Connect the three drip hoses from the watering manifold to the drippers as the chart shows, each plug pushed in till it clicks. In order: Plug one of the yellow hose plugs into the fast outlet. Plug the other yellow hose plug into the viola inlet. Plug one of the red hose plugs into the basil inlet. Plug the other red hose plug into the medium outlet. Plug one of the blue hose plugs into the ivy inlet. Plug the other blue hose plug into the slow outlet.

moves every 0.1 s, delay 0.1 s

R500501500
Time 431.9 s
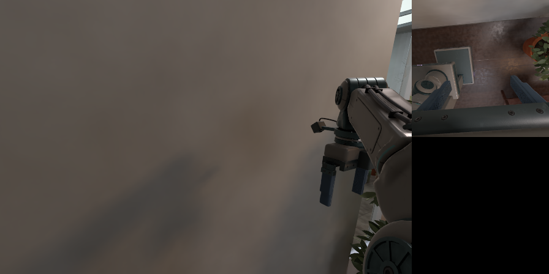C513 R583560345500600500591500541110e550539272 E476513

R500500500
R500496500e500495500
R500491500e500489500
R500486500e500483500
R500482500e500480500
R500477500e501479501
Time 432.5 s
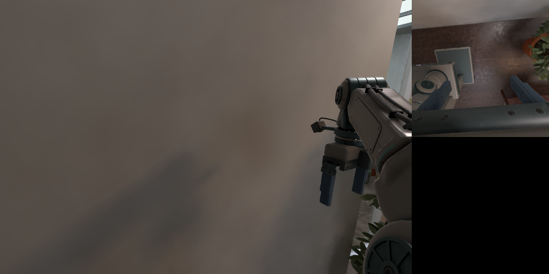C513 R583560345500600500591500541110e551539272 E476513

R500473500e503480503
R500476500e502480502
R500480500e500479500
R500481500e499478500
R500480500e500478500
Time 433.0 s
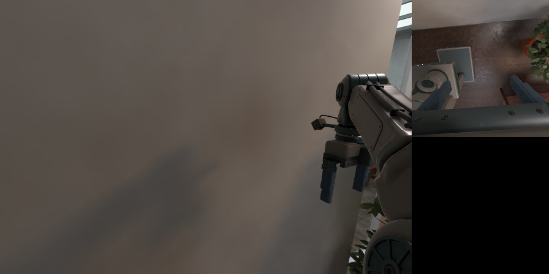C513 R583559345500600501591500541110e551538272 E476513

R499480500e500479500
R499481500e500479500
R500481500e500479500
R500479500e501479500
R500479500e501479500
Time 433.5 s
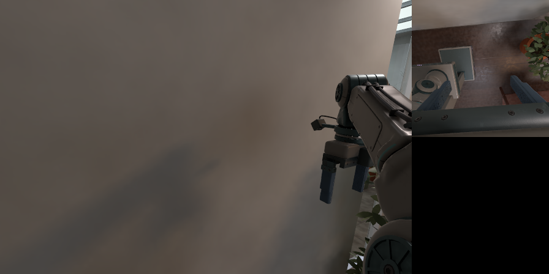C513 R583559345500600500591500541110e551539272 E476513

R500479500e500479500
R500480500e500479500
R500480500e500479500
R500481499e500479500
R500482499e499479500
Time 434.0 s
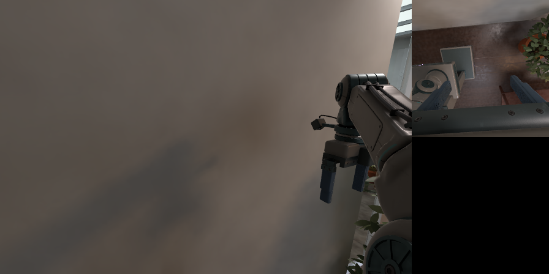C513 R583558345500600500591500541110e551538272 E476513

R500482500e499479500
R500480500e501479501
R500479500e501479501
R500481500e500479500
R499485500e498478498
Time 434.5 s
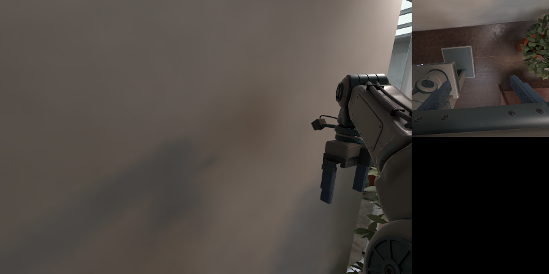C513 R583559345500600500591500541110e551538272 E476513

R499490500e497482498
R500495500e499490499
hold
hold
hold
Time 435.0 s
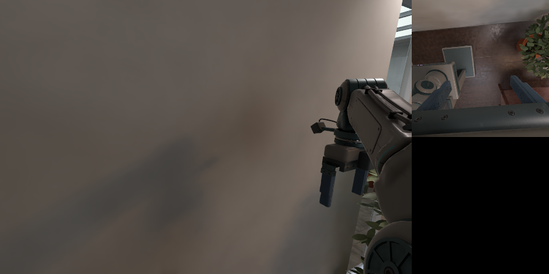C513 R583561345500600500591500541110e550539272 E476513

hold
hold
R490509497500500500460
R480518494500500500460e481495485
R473524492500500500460e493499476
R473526492500500500466e506503472
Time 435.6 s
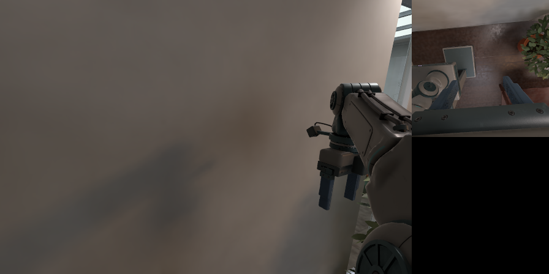C513 R579564344500600500591500541070e546537268 E476513

R471527491e507504472
R462532490e505504472
R455538488
R454541487
R454541488
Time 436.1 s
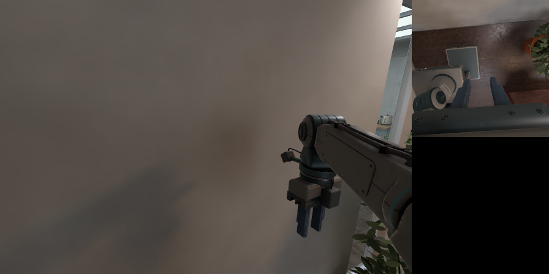C513 R560581339500600500591500541036e549540253 E476513

R453541488
R453541488
R454541487
R454541487e503502497
R454541488
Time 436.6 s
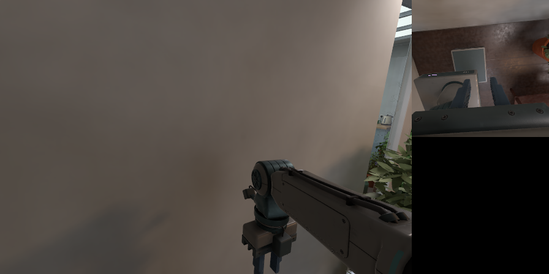C513 R535603332500600500591500541036e550542245 E476513

R454541488
R455541488
R457539488
R466530491
R476521494
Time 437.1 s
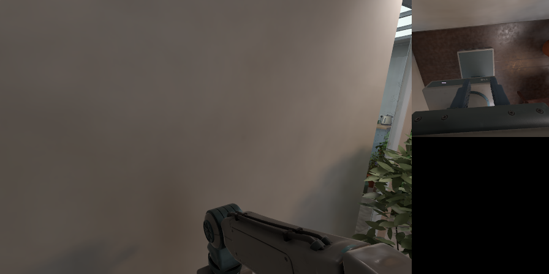C513 R509626325501600500591500541036e546539251 E476513

R487511497
hold
hold
hold
E495501
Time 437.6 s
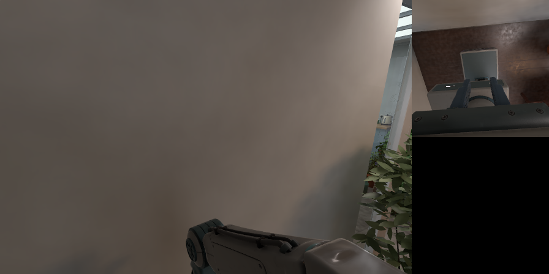C513 R505630323500600500591500541036e545539252 E476513

E480505
E456511
E429518
E402524
E378530
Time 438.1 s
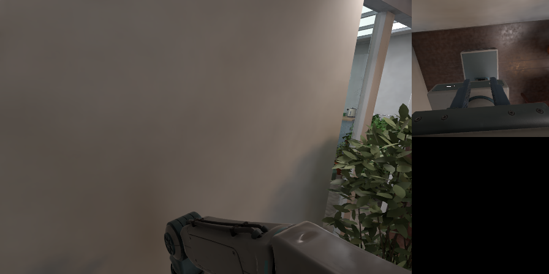C515 R490629322500600500584500554036e540538258 E467515

E357535
E341539
E330542
E325543
E326543
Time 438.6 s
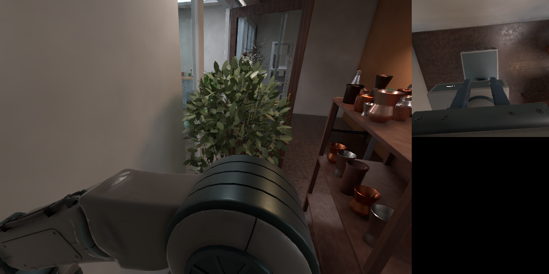C526 R425623286500600500524500597036e506533274 E424526

E333542
E346539
E363534
E385528
E410522
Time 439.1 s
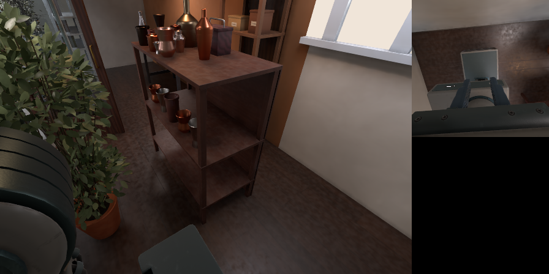C539 R405618204500600500440500580036e466527258 E373538

E439515
hold
hold
hold
hold
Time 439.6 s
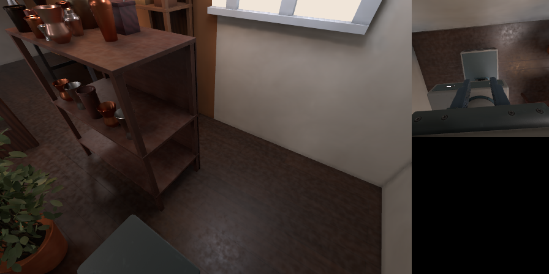C543 R417616173500600500417500556036e457525245 E354543

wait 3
B500500501
B498500506
B496500513
B493500522
B491500530
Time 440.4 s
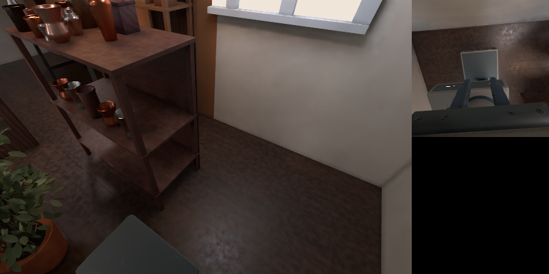C543 R417616173500600500417500556036e457525245 E354543

B489500538
B487499545
B484499551
B482499556
B481499561
